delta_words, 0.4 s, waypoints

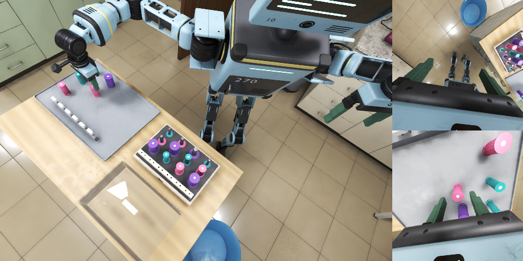R -361 725 580, 0 100 0, -78 0 62, 56. L 475 408 277, 0 100 0, -100 0 1, 110. Base. Camera 1692, 12 88 46, 99 -13 0

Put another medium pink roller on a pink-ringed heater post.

R right 1 down 10 near 1 tipaway 0 close 4 L right 0
